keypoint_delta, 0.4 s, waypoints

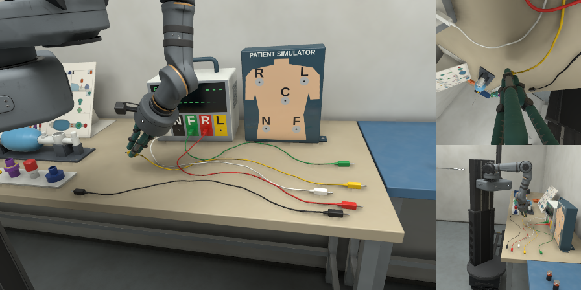R -276 361 776, -59 73 36, 62 69 -37, 15. Base. Camera 432, -4 43 90, 100 8 0

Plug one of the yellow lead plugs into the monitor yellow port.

R565489505569523540543500540 B500500500
